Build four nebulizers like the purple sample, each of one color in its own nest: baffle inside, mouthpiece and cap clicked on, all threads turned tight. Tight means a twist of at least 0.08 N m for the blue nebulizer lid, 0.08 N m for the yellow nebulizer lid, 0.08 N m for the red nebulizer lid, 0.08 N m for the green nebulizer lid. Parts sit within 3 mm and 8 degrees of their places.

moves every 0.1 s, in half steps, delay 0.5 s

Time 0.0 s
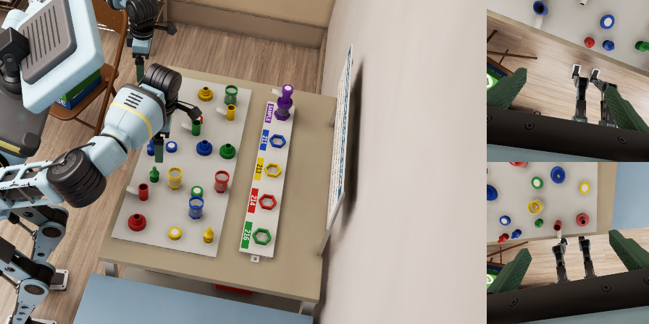C550 R479805515500600499497499400110e441764449 L458822604499600500498500400110e406764661

hold
R500494500e506508500 L500494500e496488496
R498480500e514514499 L500480500e487462491
R498462500500500498500e516508501 L500462500500500498500e483438485
R498446500e512496505 L498448498e481426483
R498444500500500498500e509486509 L498444500500500498500e481428483
R498448500e503480510 L498448500e485434485
R498458500e499476508 L500458500e489442489
R500460500e497474508 L500460500e491444489
R502462500e495474508 L500460500e491444489
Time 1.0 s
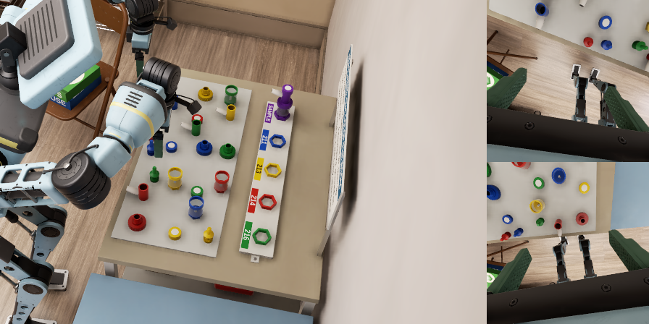C550 R479798515501600500498500400110e443765449 L458816604500600500498500400110e403757659

R500464500e493474511 L500464500e493444486
R502474500e493478509 L502472500e497446486
R504492500500500502500e495490508 L502488500500500502500e503456486
R506508500500500504500e500506506 L504504500500500504500
hold
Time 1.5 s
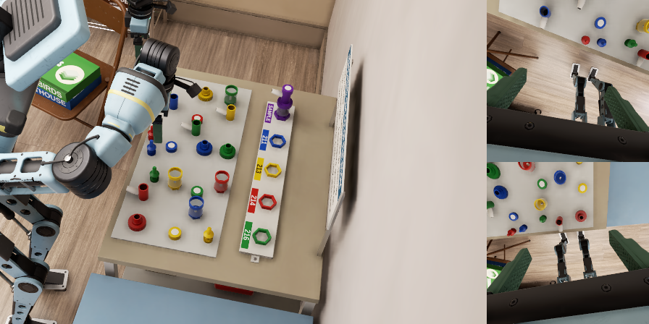C550 R479785515501600500498500400110e444760452 L458803604501600500498500400110e399740655

hold
hold
hold
B500500498
B502499490
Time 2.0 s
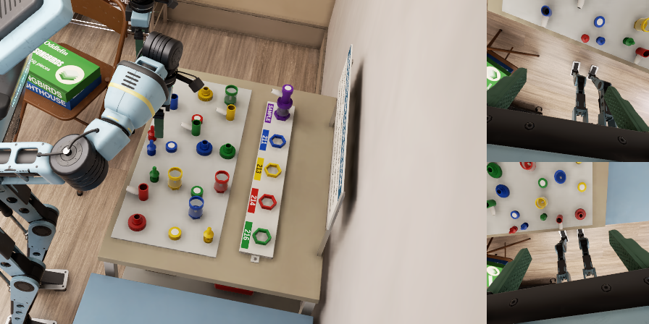C550 R480782515499600500497500400110e442756454 L458800604498600500498500400110e399728651

L500500500 B504499478
B507498466
B509497454
B510496445
B511495437
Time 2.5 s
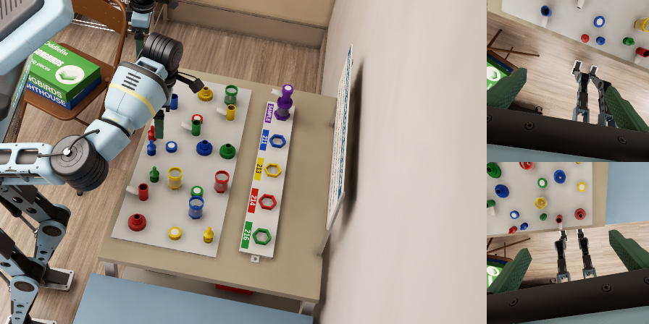C550 R479781515499600500497500400110e443756454 L458799604499600500497500400110e400728651

B513495430
B514495425
B515495422
B514494422
B514494423
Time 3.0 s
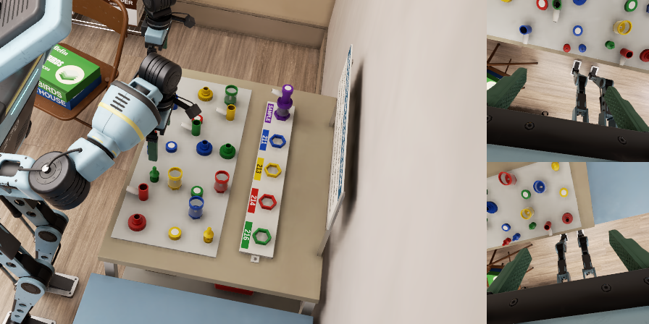C550 R480781497499600500484500401110e435756441 L471799588499600500484500401110e419728643

B513495427
B512495433
B511496440
B510497448
B508497458
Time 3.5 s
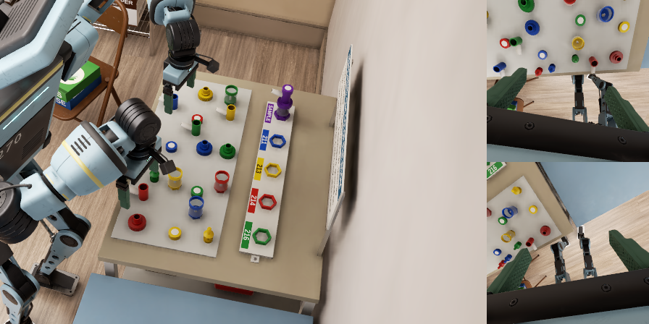C550 R471782457499600500454500411110e413756420 L490799546499600501454500411110e454728618

B506498470
B503499483
hold
hold
hold
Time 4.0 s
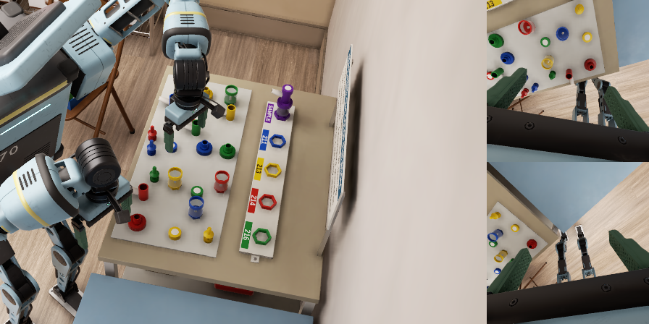C550 R457781432499600500437500423110e390756407 L495799515499600501437500423110e478728589

hold
hold
hold
L500500502
L505500508500498500500
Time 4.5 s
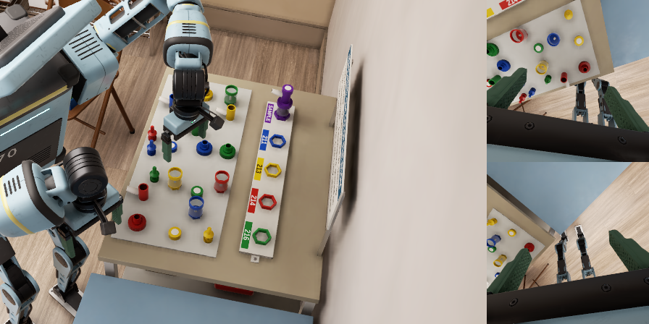C550 R452781426499600500432500427110e384756404 L495799507499600501432500427110e483728581

L507498514500496498500
L511498517502492498500
L514498523502490498500e489494515
L516498531502490496500e486494523
L517498537502488496500e486498529
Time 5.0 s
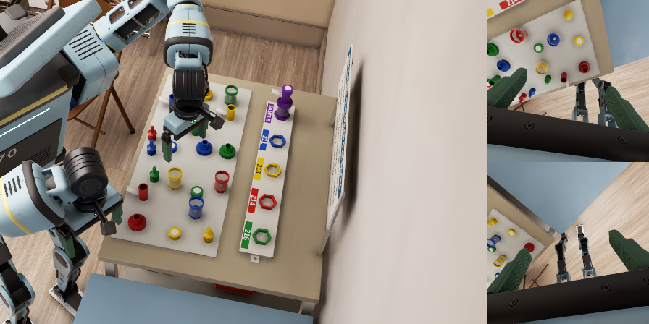C550 R452781426499600500432500427110e385756404 L495799507499600501432500426110e483728581

L519498541502486496500e486500531
L522500547502484496500e485502535
L522500551502482496500e483504539
L518502555502480496500e481506542
L516504559500480498500e479508544
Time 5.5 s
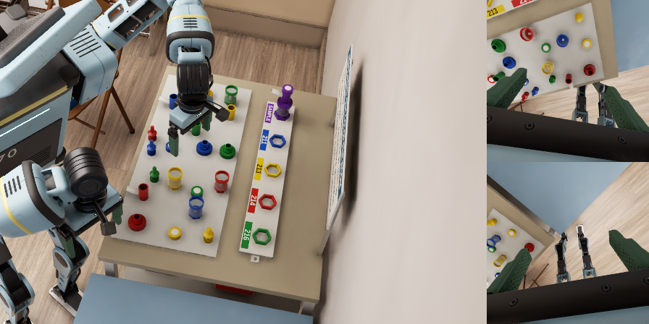C550 R452781426499600500432500427110e385756404 L499799513502600502438503421110e481728586

L517508561500478498500e480512548
L513510561500478498500e480516548
L509514562500478500500e480520548
L505518562500478502500e480524548
L503524560498478502500e480528548
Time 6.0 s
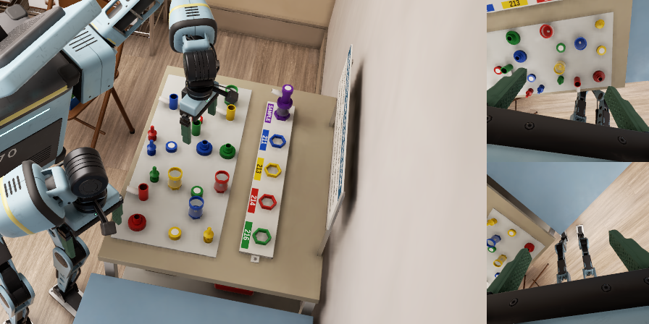C550 R453781426499600500432500427110e385756404 L504799527505600503452505412110e477729595

L496528554498480504500e481532546
L494532551498480504500e483536543
L489536547498480506500e485540541
L485538539496482506500e487544539
L480542532497486508500e491548537
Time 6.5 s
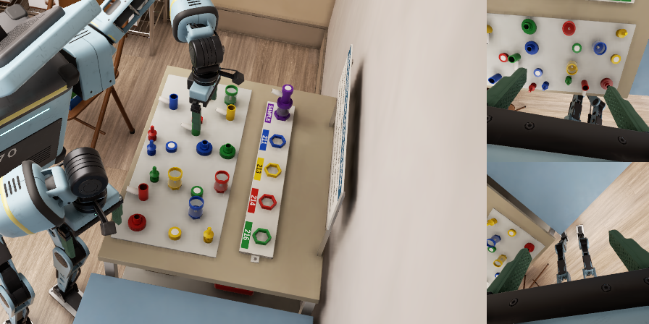C550 R452781426499600500432500427110e384756404 L507803543504600503471504404110e471734609

L478546524497488508500e494550533
L475546516497488510500e498552526
L475546510497490510500e500554522
L472546502497494510500e503556518
L472544496497496508500e507550512
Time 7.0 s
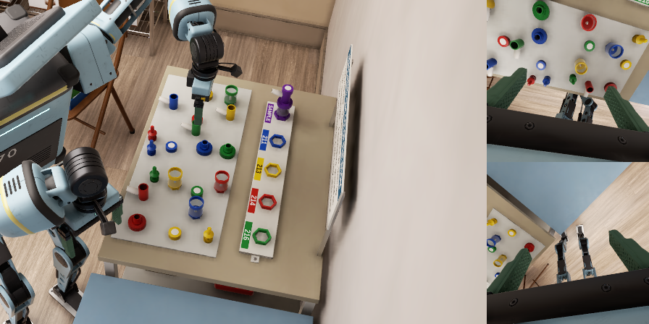C550 R452781426499600500432500427110e384756404 L504812556499600500489500401110e466744621

L469542490499496508500e511552509
L469540486499498508500e512552505
L471538482499502508500e514548501
L470534480498504506500e514542499
L470530478500504506500e519540493
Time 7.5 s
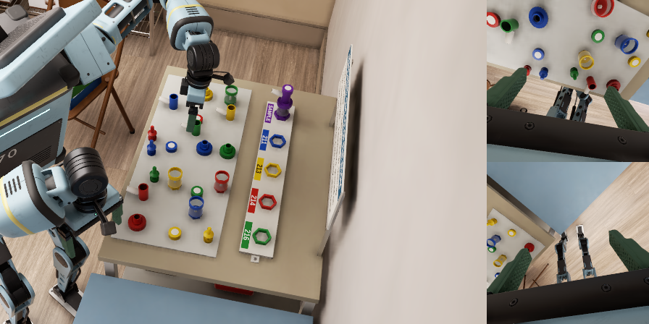C550 R452781426499600500432500427110e385756404 L497824559490599496497496400110e465759628

L472526478500504504500e517534493
L474524478500506504500e519530489
L474520478502506502500e521526486
L476518480502506502500e521522484
L479516482502506500500e519518487
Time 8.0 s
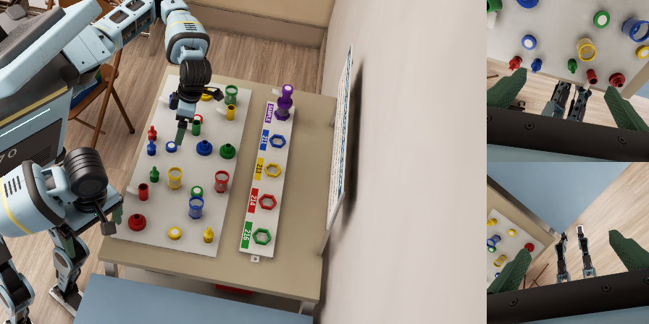C550 R453781426499600500432500427110e385756404 L489834555484598495498494400110e469772629

L481514483502508500500e521516486
L483510487504506500500e519510485
L483510489504506500500e517506485
L485508489504506498500e515506487
L489506491502506498500e511504487
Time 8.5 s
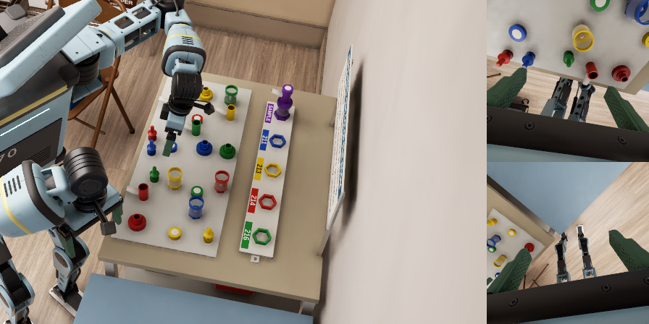C550 R452782426499600500432500427110e384756404 L482841549480598497492496400110e474779625

L489504493502504498500e509502489
L492504495502504498500e509500489
L494504496504504498500e507500489
L496504496e507500491
L498502496502502498500e506500494
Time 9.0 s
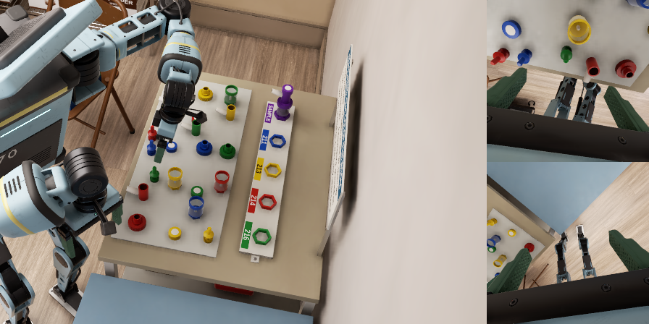C550 R452781426499600500432500427110e385757404 L477843545482598502486499401110e479782621

L498502498e504500496
L498500500e502500498
Le500500500
hold
hold
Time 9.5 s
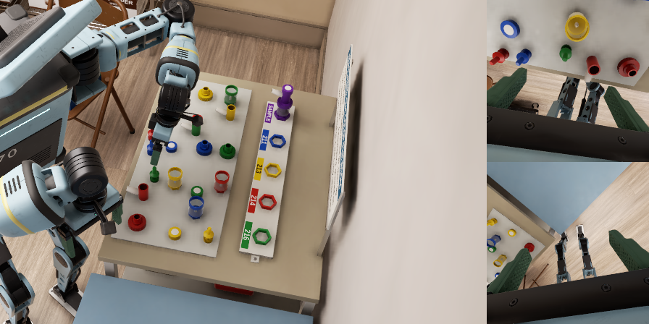C550 R452781426499600500432500427110e385756404 L475844544483599504483501401110e482782619

hold
L500490500
L498484500500502500460
L498512500500502498460
L500550500500500496462
L500576500499500492500
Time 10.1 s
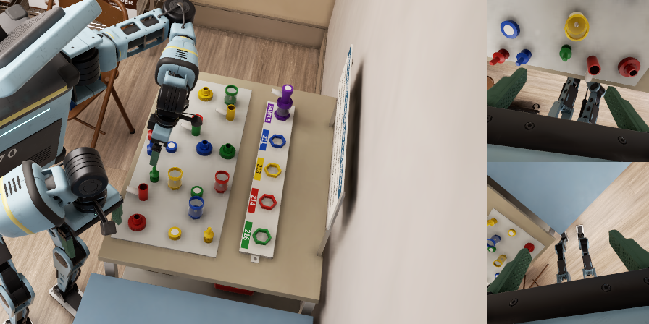C550 R452781426499600500432500427110e385756404 L475844544484599505483502402110e482782618

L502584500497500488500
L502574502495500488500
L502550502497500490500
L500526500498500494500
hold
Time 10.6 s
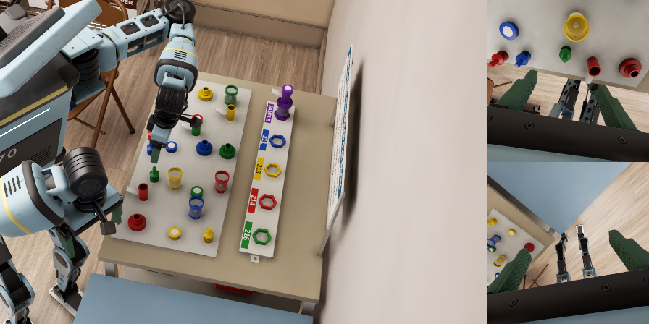C550 R452781426499600500432500427110e385756404 L475845544485599505482502402083e483783618

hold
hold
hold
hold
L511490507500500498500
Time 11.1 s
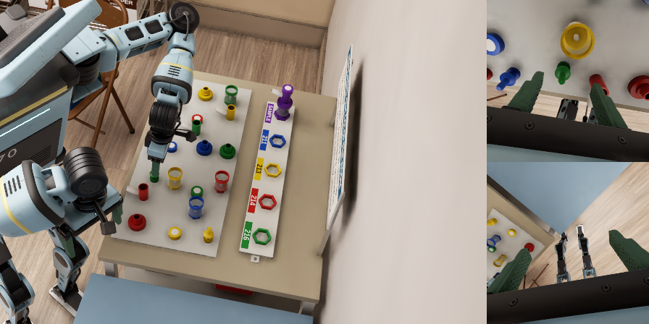C550 R452781426499600500432500427110e385756404 L475863544494600503482501402066e484785616

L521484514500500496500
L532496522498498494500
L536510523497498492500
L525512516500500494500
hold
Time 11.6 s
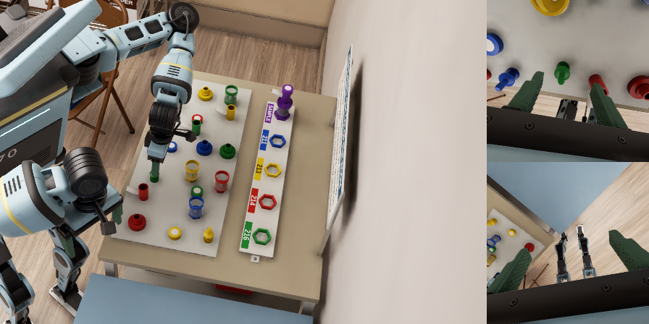C550 R452781426499600500432500427110e385756404 L475863544494600502482501402066e484785616

L500500500500500498500
hold
hold
L508490503
L519482511
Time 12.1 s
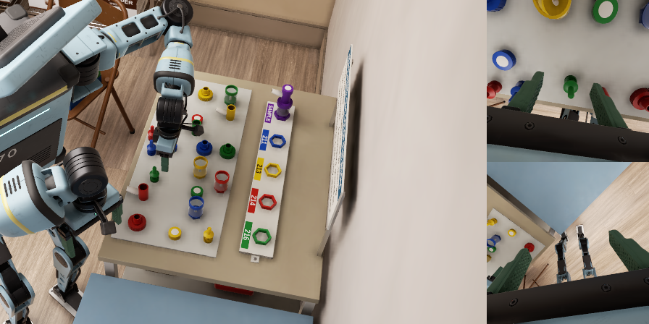C550 R452781426499600500432500427110e385756404 L482863549498600501483501401066e479783621

L536490523
L549506534
L547512533
L536512523498500500500e487504511
L521506512
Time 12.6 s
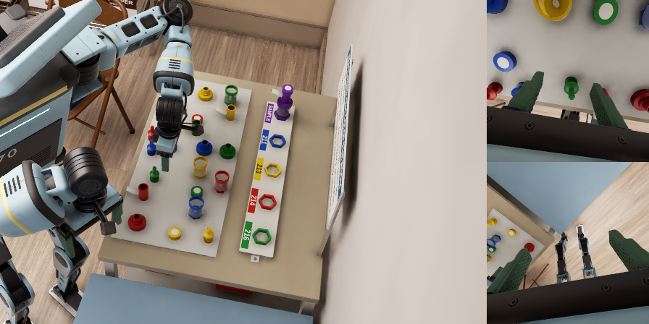C550 R452781426499600500432500427110e385756404 L482863549500600501483501402066e478783622

hold
hold
hold
L522506496
L544514493
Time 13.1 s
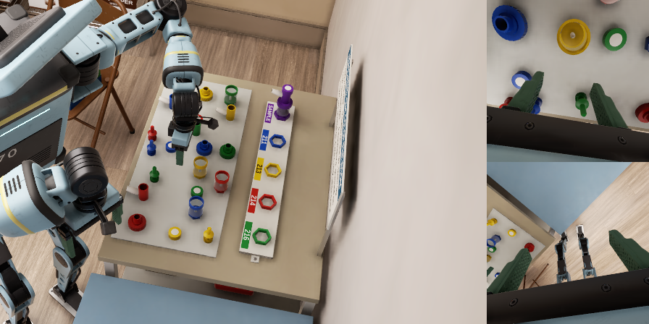C550 R453781426499600500432500427110e385756404 L493863556499600501483500402066e474782626

L553528490
L554538492
L536544495
L516542497
L506526500
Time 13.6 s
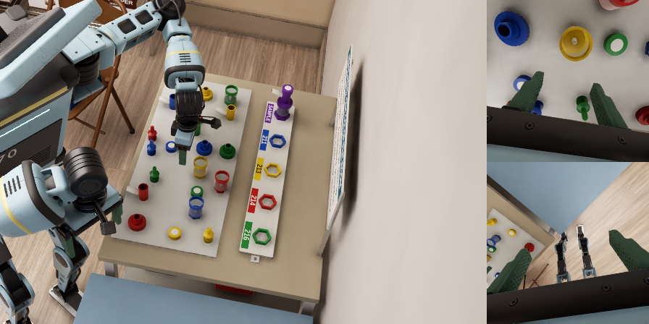C550 R452781426499600500432500427110e385756404 L496864557500600500483500402066e474783626

L502508500
hold
L498500500500500500474
L500500500
hold
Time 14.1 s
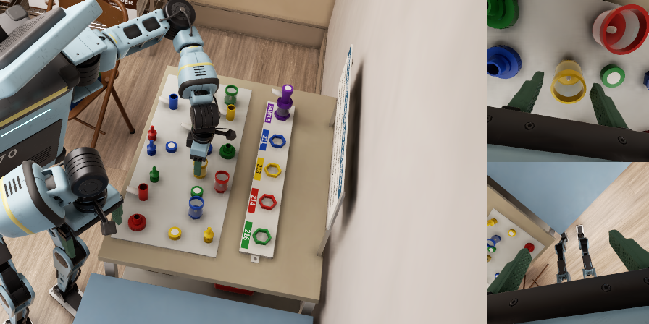C550 R453781426499600500432500427110e385756404 L506873555499600500483500402066e481785619

hold
hold
hold
L508476501500500500495
L522452502500496500500
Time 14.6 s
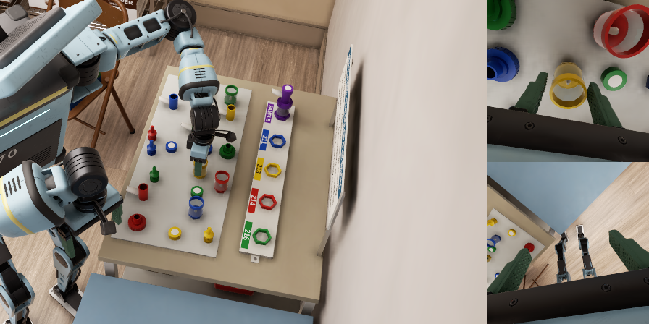C550 R452781426499600500432500427110e385756404 L506875555499600500483500402049e481785619

L555448508500488500500
L589462513500482502500
L609480514500480502500
L619496513502478500500
L623504515502476500500
L622508517500476500500e544504441
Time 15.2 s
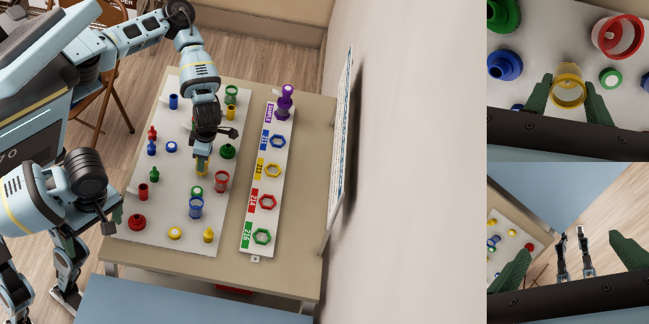C550 R452781426499600500432500427110e385756404 L509870555500600500484500401043e480784620

L617510515500476498500
L613508514500478498500
L591510511502484500500
L569508509502488498500
L538504505502492498500
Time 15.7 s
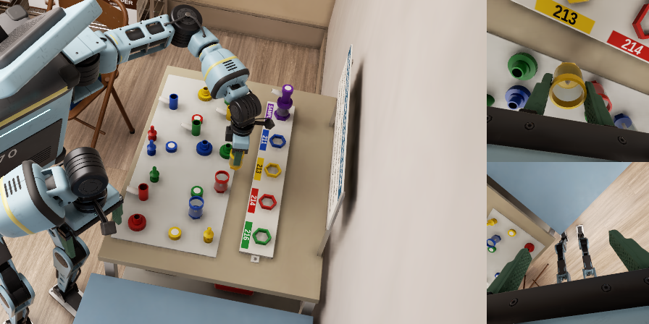C550 R453781426499600500432500427110e385756404 L534865559498600501501501400043e488785611

hold
hold
hold
hold
hold
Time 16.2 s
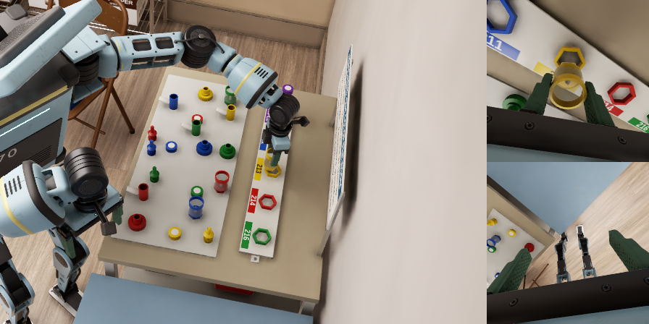C550 R453781426499600500432500427110e384756404 L564867562498600500520501402043e498788593

L500514502500502498500
L500528502
L500532500
L500526498500500498500
L500516500
hold
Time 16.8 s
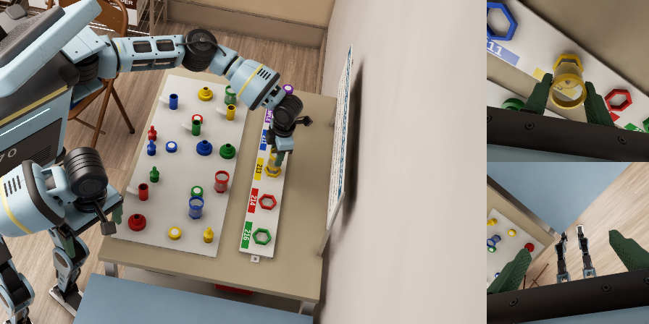C550 R453781426499600500432500427110e384756404 L565867563498600501522501402043e499789592

hold
hold
L500502500502500500517
hold
hold
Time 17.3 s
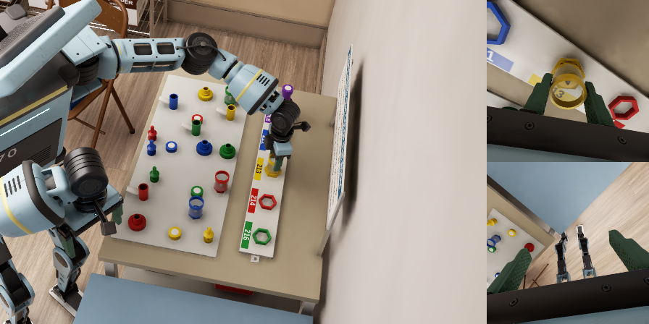C550 R452781426499600500432500427110e384756404 L565874563500600501521501402043e499791591

L500500500
hold
hold
L498476500
L490454497500502500506
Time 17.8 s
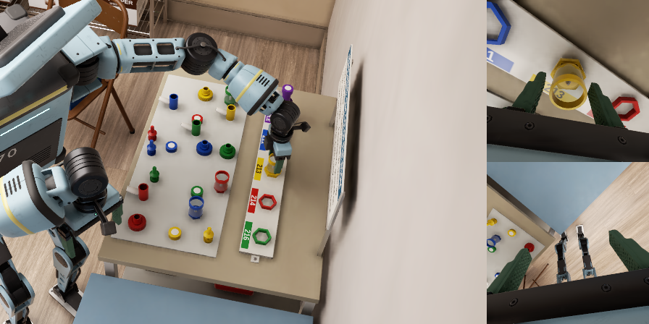C550 R453781426499600500432500427110e384756404 L565874563500600501521501402060e499791591

L461448487498508500500
L428460477500516502500
L401476469500520502500
L387490462500522500500
L383498459500524500500
L379502459500526502500
L381504461500524502500
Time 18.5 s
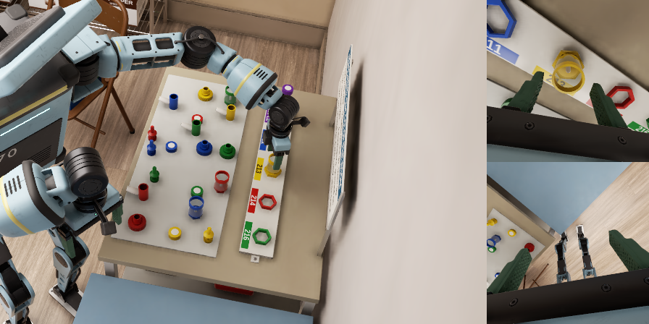C550 R453781426499600500432500427110e384756404 L564868562500600501520501402066e497788596

L387506462498522502500
L407504467498520502500
L434504477500514502500
L465502489
hold
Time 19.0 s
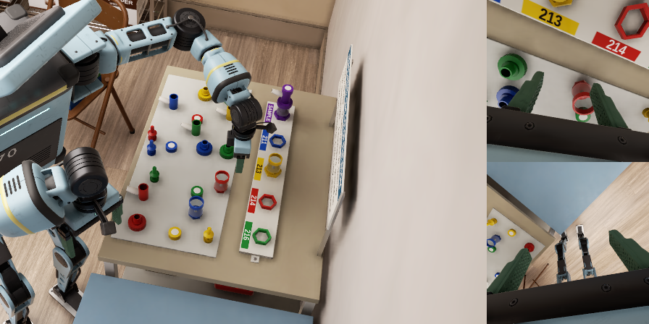C550 R452781426499600500432500427110e384756404 L532863552500600501497501400066e489785610

hold
hold
hold
L522506494
L543514491
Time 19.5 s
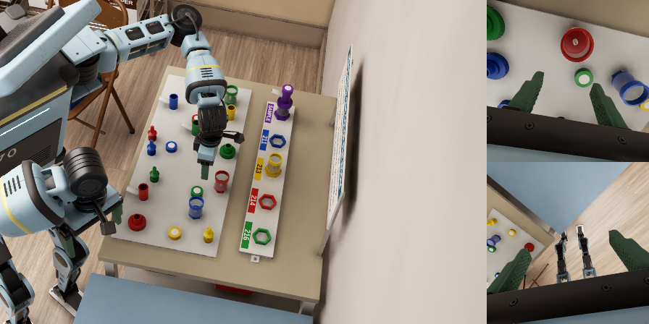C550 R452781426499600500432500427110e384756404 L511864544500600501483501401066e487785613

L553528490500502500500
L552538492
L536544495
L516540499
L504526500
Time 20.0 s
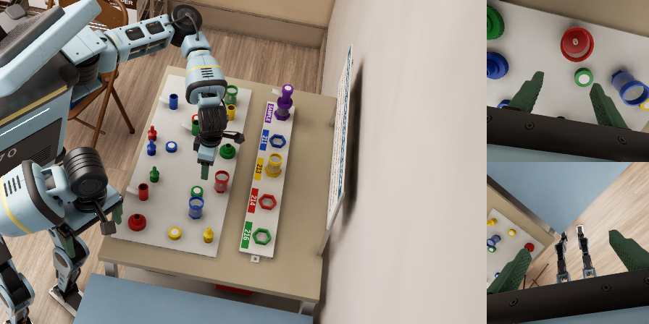C550 R452781426499600500432500427110e384756404 L513864544500600501483501401066e487785612

hold
hold
L500500500500500500474
hold
hold
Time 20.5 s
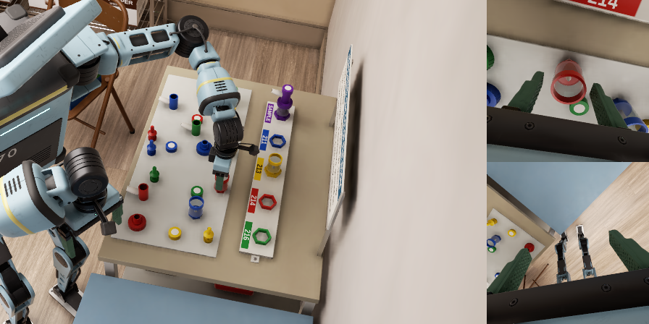C550 R453781426499600500432500427110e384756404 L523874542499600501482501402066e492788605

hold
hold
hold
L512476497500500500496
L531456490500504500500
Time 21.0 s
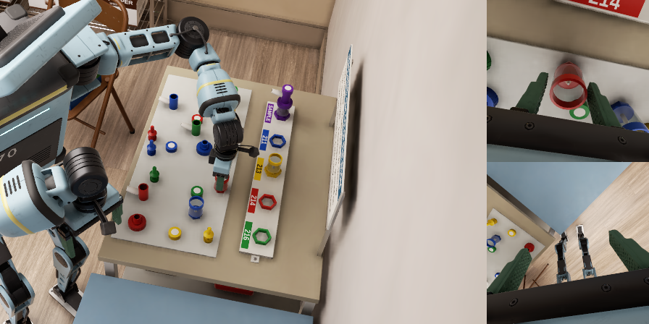C550 R452781426499600500432500427110e384756404 L524875542499600501482501402048e492789605

L568458477500508500500
L602476466500512500500
L617490461500512500500e540508417
L615498461500514500500e537510405
L600500468500512498500e529512410
L576502476500508498500
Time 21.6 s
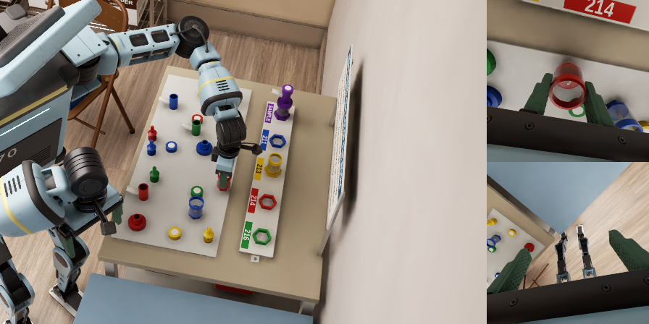C550 R452781426499600500432500427110e384756404 L527870542500600501481500402043e492788604

L545504487
L518502495500502498500
hold
hold
hold
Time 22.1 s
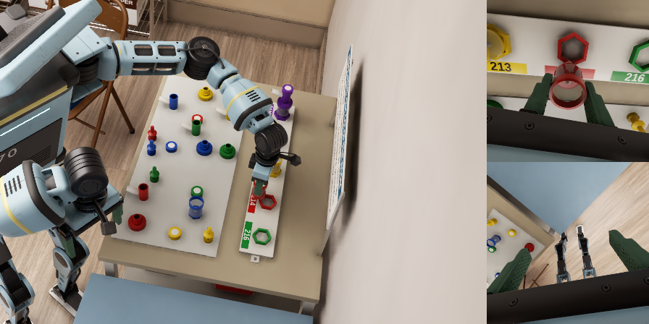C550 R453781426499600500432500427110e384756404 L555867532498600500470500404043e502791583

L500514500
L500526500502498500500
L500530500
L500524500
L500514500
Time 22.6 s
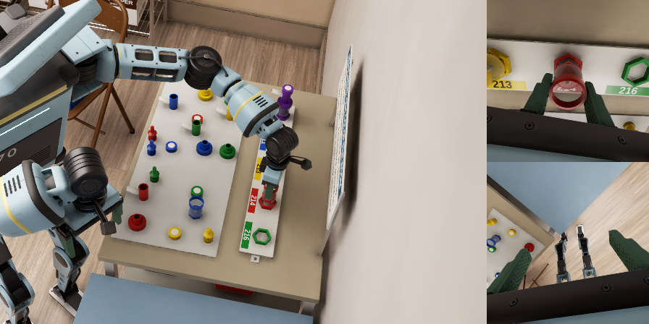C550 R452781426499600500432500427110e384756404 L560868531499600500468500405043e503792577

hold
hold
hold
hold
L500502500500500500517
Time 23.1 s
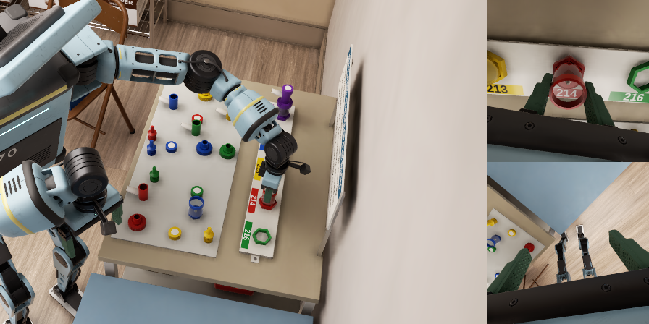C550 R453781426499600500432500427110e384756404 L560874531499600501469501405043e503794575

hold
hold
hold
hold
hold
L498472500
